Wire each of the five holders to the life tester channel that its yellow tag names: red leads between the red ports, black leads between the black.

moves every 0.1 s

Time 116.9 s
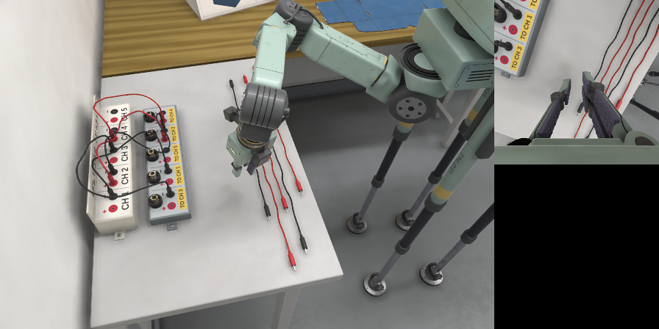C552 R499670380487597519583500556020e523627456

R527517476489521493500e500498498
R524519480488521494500e500502504
R520520484489518495500
R515520487490515496500
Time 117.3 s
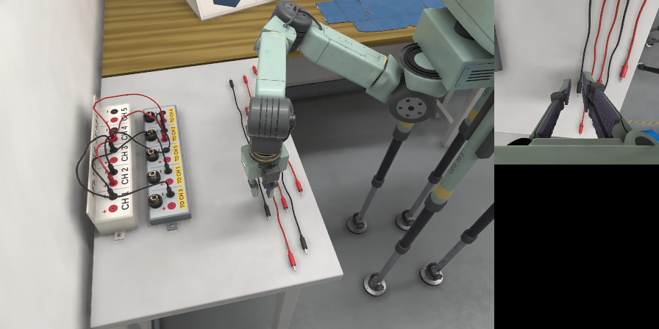C552 R508678372498600506595500531020e523628456

R510517491492511497500
R506511495495507498500
R502505498
R500502500499501500500
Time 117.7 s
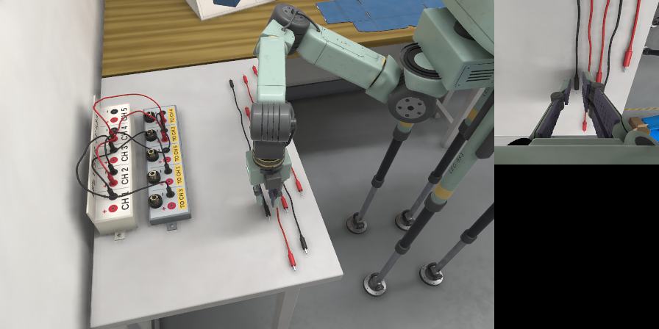C552 R511682370501600500598499522020e522632459

hold
R500500500
hold
hold
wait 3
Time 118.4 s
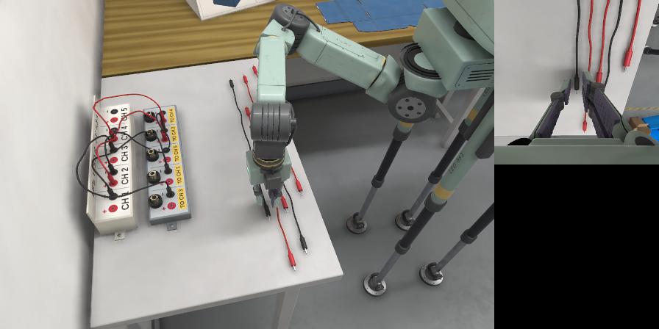C552 R511682370501600500598499522020e522632459

R500505500
R500510500
R500514501500499501500
R500514501
